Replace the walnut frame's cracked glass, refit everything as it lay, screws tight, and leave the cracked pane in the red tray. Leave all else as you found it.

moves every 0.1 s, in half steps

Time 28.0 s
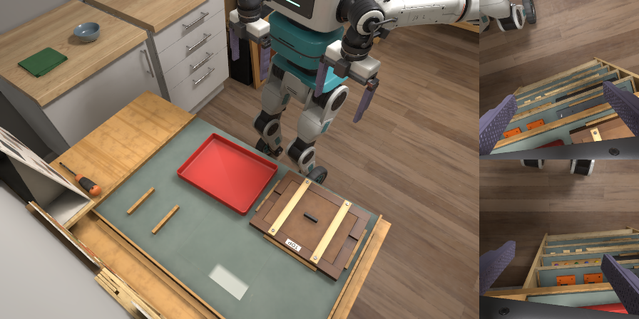C554 R504661464500600500565500424128e459605523 L567657412500600500565500424128e640590426

hold
B500500503
B500500511
B501500522
L503500500 B502500534
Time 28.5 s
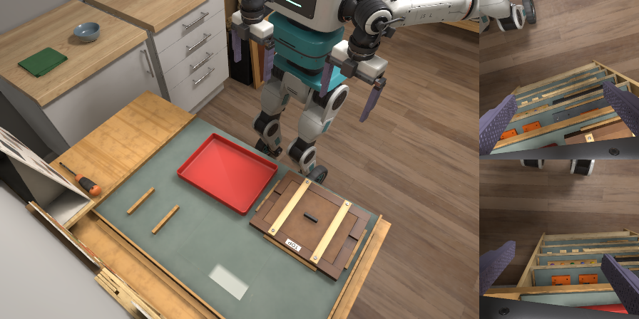C554 R507661461500600500569500428128e459605519 L572656412500600500569500428128e644590428

R501500498 B502500544
B502500552
L502500501 B503500560
B503500567
R501500498 B503500571
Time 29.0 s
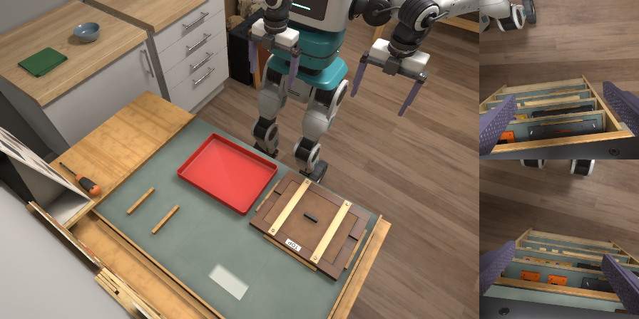C554 R524661448500600500584500445128e464605496 L599657415500600500584500445128e664591446

B503500574
L502500501 B504501576
B504501576
B503500574
B503500571
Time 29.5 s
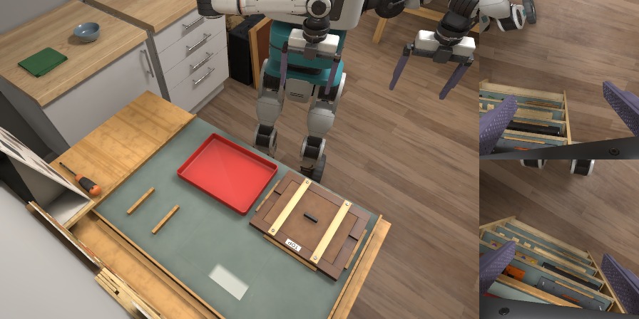C554 R550661438500600500596500471128e478605467 L630657428500600500596500471128e684591477

B503500566
B503500559
B502500552
B502500543
R499500502 L498500499 B501500533
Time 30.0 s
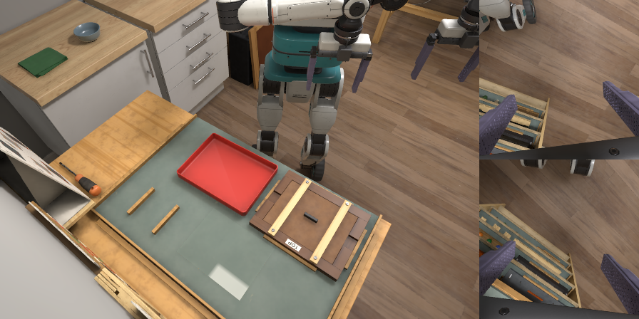C554 R569661436500600500600500491128e494605448 L649657443500600500600500491128e692591503

B501500522
R498500499 B500500511
R498500499 L498498499 B504500502
B512500499
B524500500
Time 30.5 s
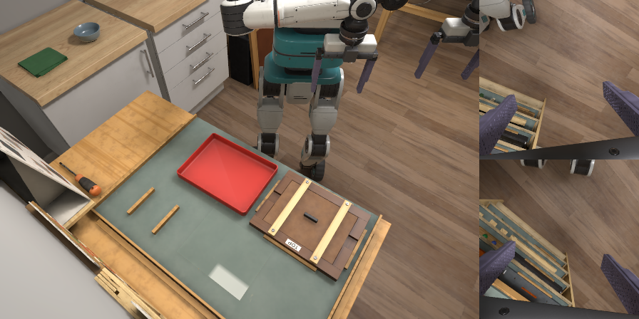C554 R571661433500600500600500494128e497605443 L651656442500600500600500494128e693590505

B536500500
B546500500
L500502497 B554500501
B559500501
B562500501
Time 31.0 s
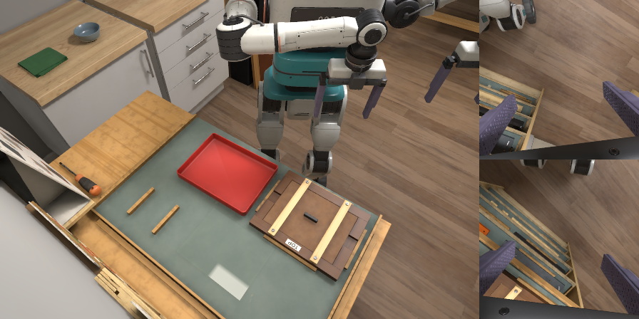C554 R569661405500600500600500495128e496605417 L650657413500600500600500495128e691590480

B563500500
B562500500
B558500501
B551500501
B543500500
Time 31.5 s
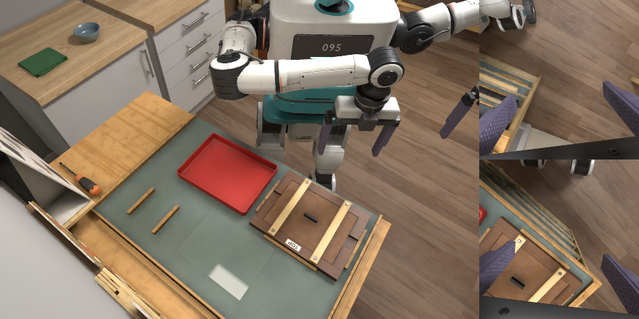C554 R568661372500600500600500495128e494605383 L648657381500600500600500495128e689590447

B533500500
B522500500
B510500500
B502500493
B500500477
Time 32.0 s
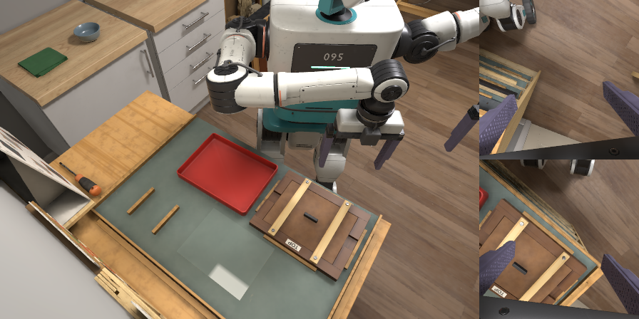C554 R566661365500600500600500493128e493605373 L647657372500600500600500493128e689590435

R497500500 B502500461
B503500454
L497500498 B502500458
L500500500 B501500472
hold
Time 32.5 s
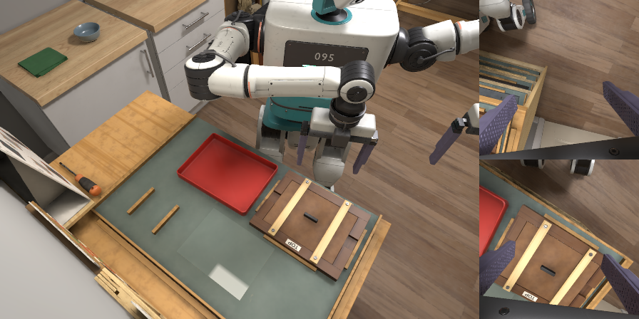C554 R553661364500600500598500480128e481605383 L634656360500600500598500480128e684590416

L504500501
R503500500 L502500501
hold
hold
hold
hold
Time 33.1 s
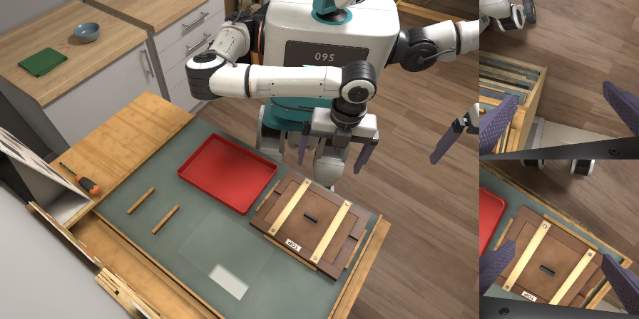C554 R553661364500600500598500480128e481605383 L634656360500600500598500480128e684590416

R491500506500518500482
R478502514500540500500
R466504520500560500500
R459504523500574500500
R455504525500580500500
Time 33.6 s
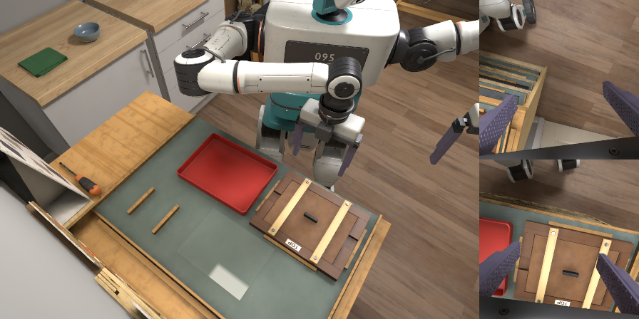C554 R546662367500600499581500441110e474604385 L634657360500600500598500480128e684590416

R454504526502584501500
R454504526503584500500
R454504526500584500500e453482528
R454504526500584500500
R455502525500584500500
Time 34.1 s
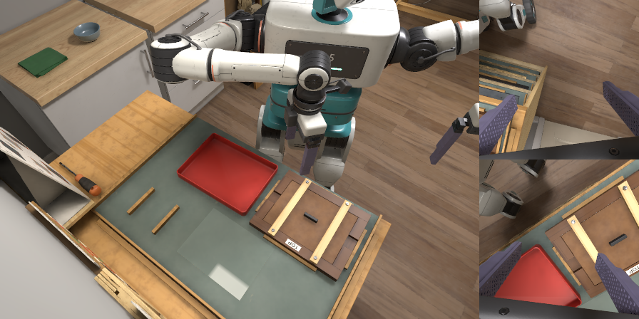C554 R534663375500600499513499401110e461600393 L634656360500600500598500480128e684590416

R455504525502584501500
R454504526502584501500
R454504526500584500500e458486539
R454504526500584500500e460484543
R454504526502584501500e460488543
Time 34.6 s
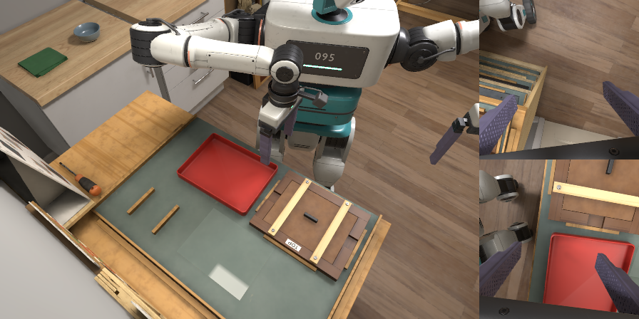C554 R521664382500600499437500422110e449597403 L634657360500600500598500480128e684590416

R455502525500584500500e462492544
R455502525500584500500e463494545
R456504528502584501500e463496545
R456504528500584500500e465496549
R455504525500584500500e466498552
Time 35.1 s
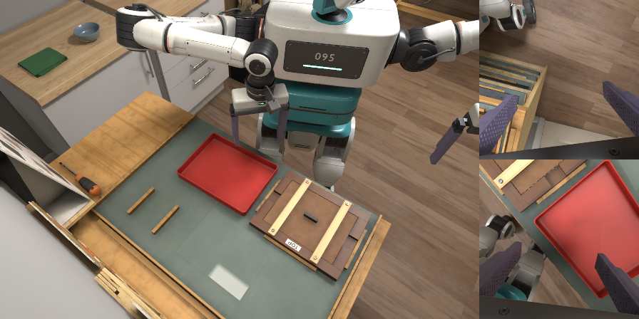C554 R508665389500600499400500493110e438595416 L634656360500600500598500480128e684590416

R455504525502582501500
R458504524502576501500
R467502518500560500500
R476502513500542500500
R488502506502522501500
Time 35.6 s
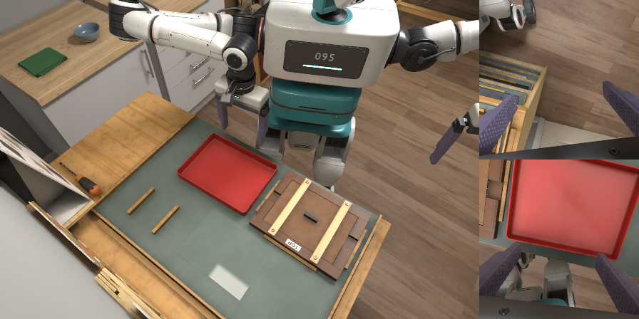C554 R499666395501600499414501550110e431597428 L634656360500600500598500480128e684590416

hold
hold
hold
hold
hold
L501500498499500502500
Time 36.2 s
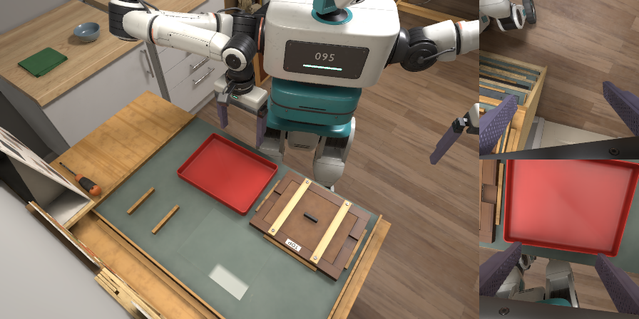C554 R498666395500600500417500555110e431597428 L634656360500600500598500480128e684590416

L501500496498500506500
L501500491499502509500
L501500488497502510500
L501500488496502512500
L498500486494504515500
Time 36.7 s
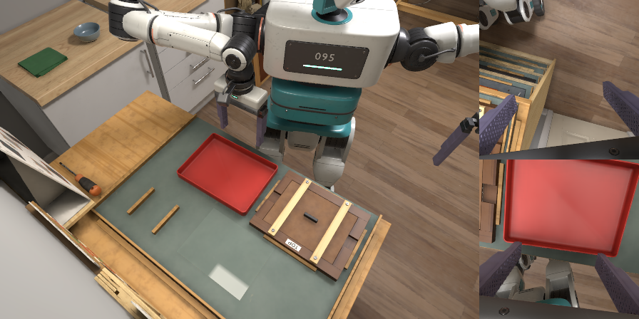C554 R498666395500600500417500555110e431597428 L634656357490599497597509478128e687597417

L496500482494506518500
L492502480493510520500
L486504478493512520500
L480504473492514521500
L472502470491516523500e505566479
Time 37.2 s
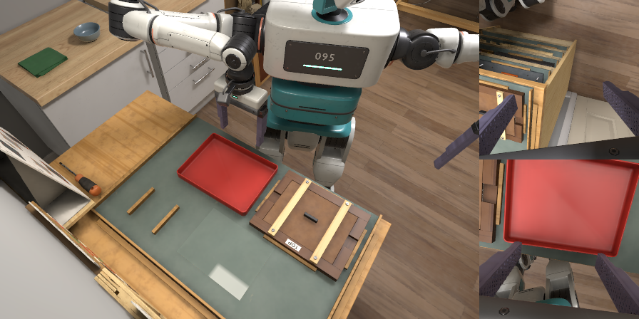C554 R498666395500600500417500555110e431597428 L630657351469595493590527466128e691613416

L463500469491520523500e500578468
Re500500500 L452500468489524522500e491572457
L441498466488528521500e484564450
L429490465485532521500e472560436
L418486467484536518500e463550427
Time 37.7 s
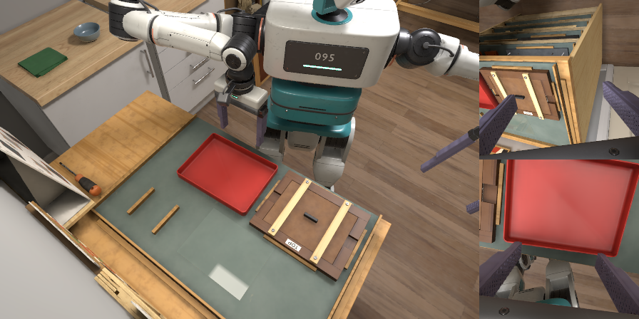C554 R498666395500600500417500555110e431597428 L614656342448585494570539440128e687632403

L408482467484540516500e453540420
L397478469482544514500e440528411
L390478471482546512500e432514410
L387484476483548507500e422502410
L383490481485546504500e415492415
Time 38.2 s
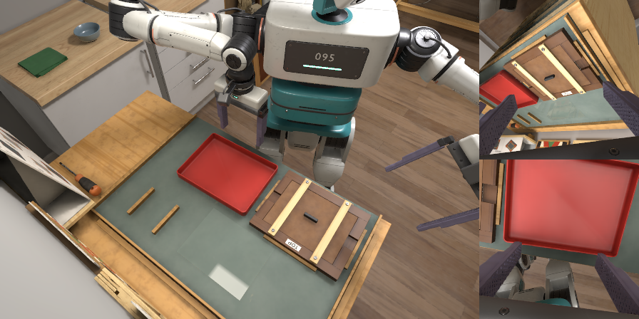C554 R498666395500600500417500555110e431597428 L585651334440580507532532411128e670639378

L383500485487544501500e411486425
L384510491488544496500e405480433
L389518495489542495500e406472443
L395524499489540492500e400472451
L402526504486540488500e400466461
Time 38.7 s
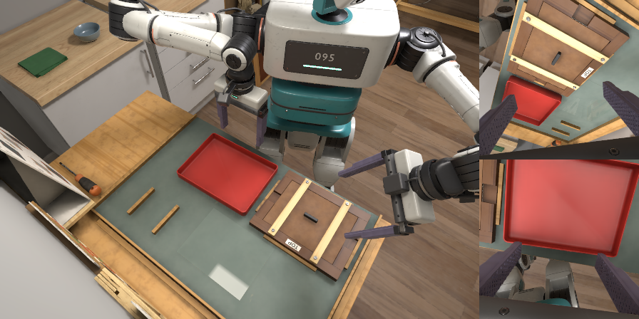C554 R498666395500600500417500555110e431597428 L554655332452585522493522403128e642632359

L411528505486538485500e405460472
L419526504484534484500e406458480
R500498500 L428524505483532483500e411460491
L438520505481530482500e418456498
L447518502481526482500e423462504
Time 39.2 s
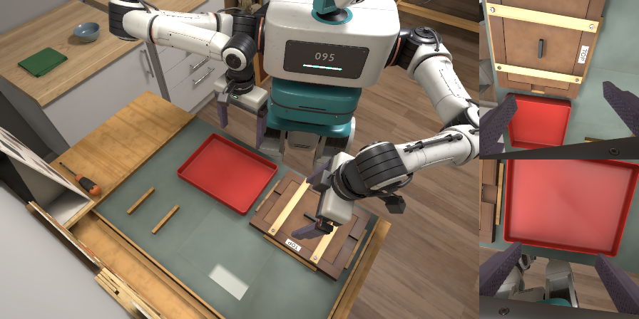C554 R498666395500600500417500555110e431597428 L533661334475595521465511407128e615620354

L457514499482524484500e431464507
L463510496482522484500e436466511
L470506494482520484500e441466514
L475504494483518486500e445472515
L480500493485514487500e457476516
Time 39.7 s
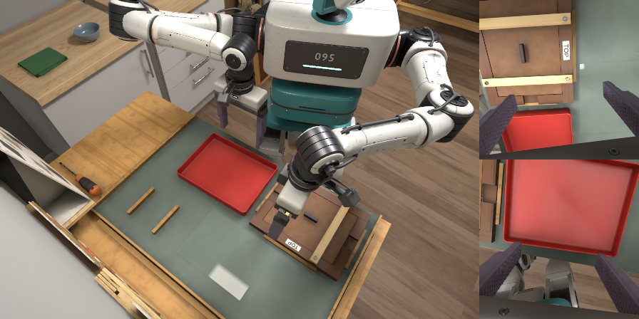C554 R498666395500600500417500555110e431597428 L524663333493599508448503415128e597611358

L485498494485512490500e466482513
L487498494489510492500e472484512
L491498496492506494500e479486509
L495498497495504497500
L497500498
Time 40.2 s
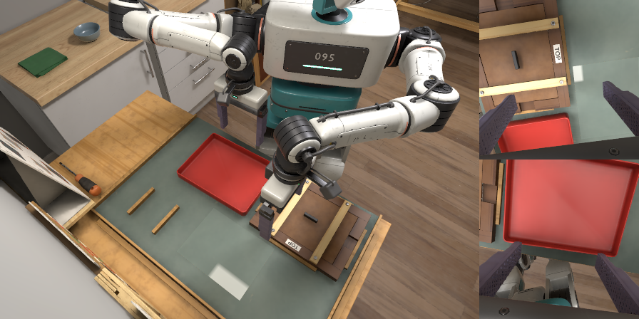C554 R498666395500600500417500555110e431597428 L522663331500600500442500419128e590607361

L498500499498500499500
hold
hold
hold
R487508501500480500500
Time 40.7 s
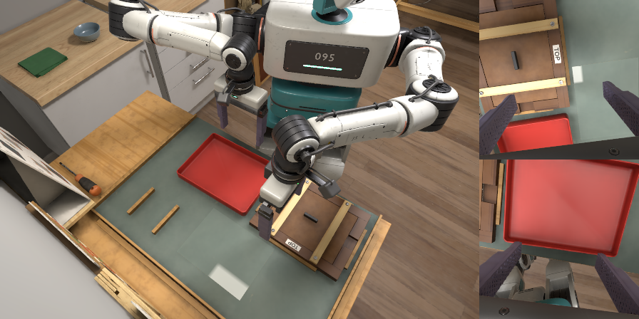C554 R498666395500600500416500554110e431597428 L522663331500600500442500419128e589607361

R470516501500458500500
R456524500500438500500e477530535
R446528501500424500500
R440530502500416500500
R440532502499412502500
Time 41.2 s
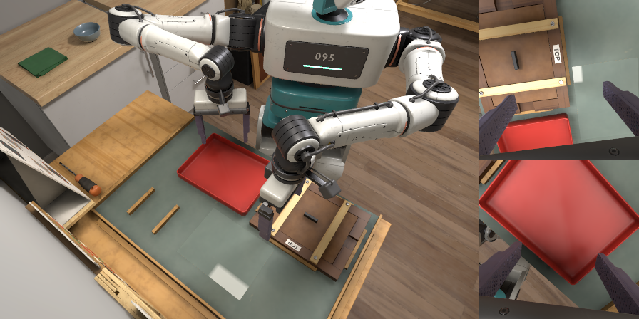C554 R484674395500600500401500489110e424607439 L521663331500600500442500419128e589607361

R440532502499412502500
R440530502500414500500
R441530500500416500500
R446530501499422502500
R462536502499444502500
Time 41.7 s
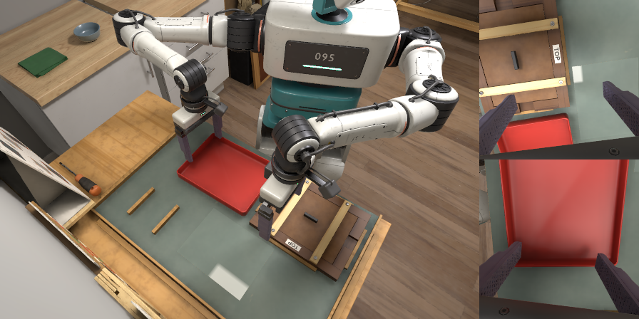C554 R468682396500600500436500423110e421618453 L521663331500600500442500419128e589607361

R477542501500468500500
R490544500500484500500
R498540499
R501524498
hold
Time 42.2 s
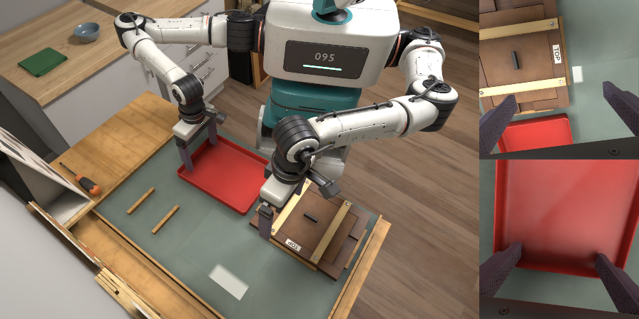C554 R466692396500600500445500417110e420621455 L521663331500600500442500419128e589607361

hold
hold
R494500505
R485500511
R477500518
R474500523
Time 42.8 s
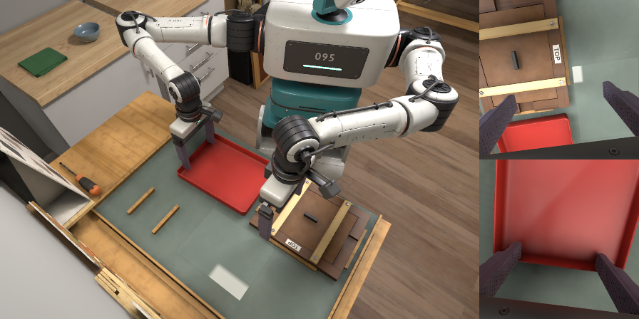C554 R464692398500600500445500417110e420622460 L521663331500600500442500419128e589607361

R472500529502502501500
R470500532
R467500533500502500500
R467500533
R467500533e516524550
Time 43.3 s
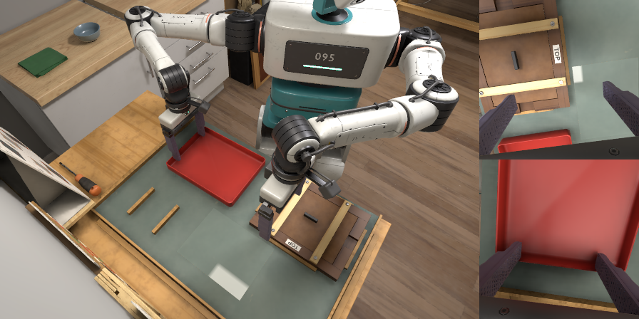C554 R455692406500600500443500418110e422626474 L521663331500600500442500419128e589607361

R467500533502502501500
R465500532
R467500533502502501500
R468500531
R473500528500502500500
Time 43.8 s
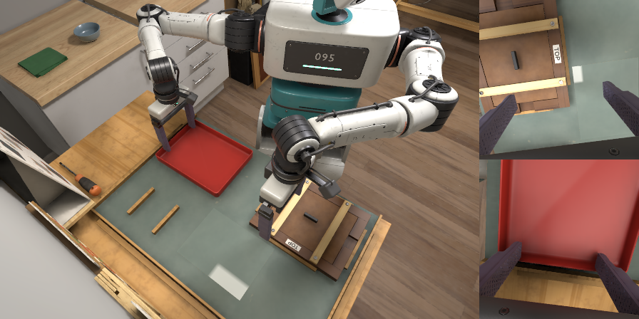C554 R446692415500600500442500418110e427632488 L521663331500600500442500419128e589607361

R489494512
R504484498
R507466493
R506450495
R505436496
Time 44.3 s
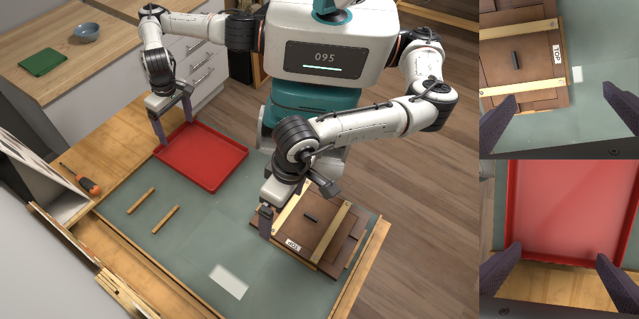C554 R446684416500600500442500419110e427632488 L521663331500600500442500419128e589607361

R504432498e490500473
R504444498e490498476
R501462498
R501482498
R500494500
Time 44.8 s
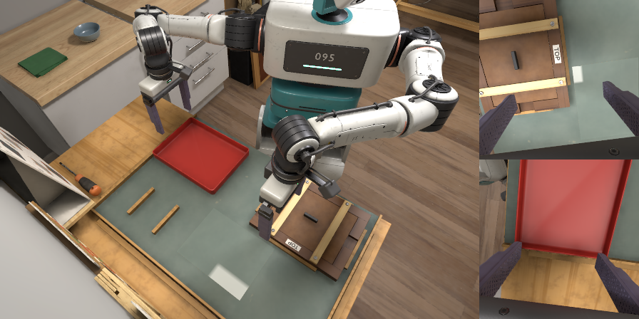C554 R446671415500600500442500419110e425630483 L521663331500600500442500419128e589607361

hold
hold
R481502489499500502460
R457502477499500502460
R434504465500500500460
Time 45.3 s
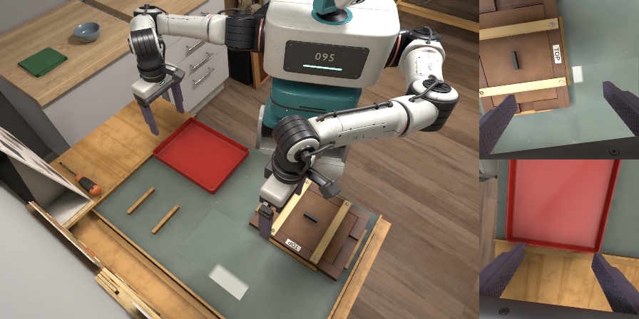C554 R440672412500600500442500419089e425630482 L522663331500600500442500419128e589607361

R417504458500500500460
R409504455500500500468
R406504453
R404504452
R404504452
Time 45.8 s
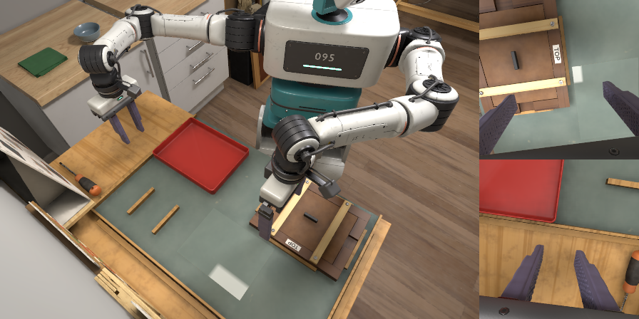C554 R414673399501600500442501419046e422625473 L521663331500600500442500419128e589607361

R407504451
R407504451
R404504452
R404504452e501472430
R409504452
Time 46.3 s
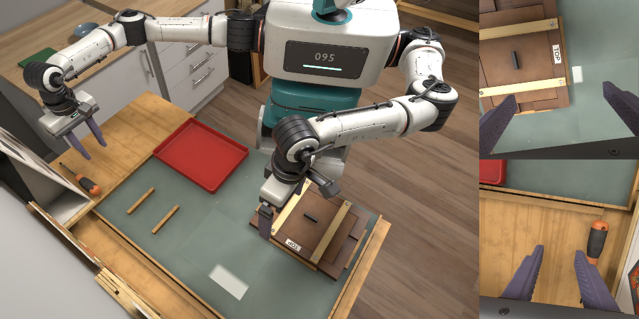C554 R389674386501600500442501419046e421619455 L521663331500600500442500419128e589607361

R414500456
R432504464
R452502474
R475500487
hold
